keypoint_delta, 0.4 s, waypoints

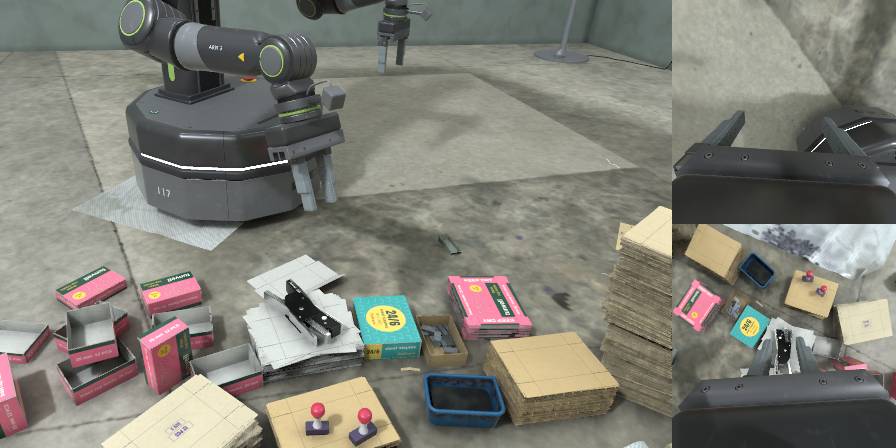R -9 370 707, 25 93 -26, -71 0 -70, 33. L 171 354 1510, 0 100 0, -50 0 -87, 110. Camera 696, 2 51 86, 100 -4 0

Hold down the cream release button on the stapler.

R500598500 L500598500
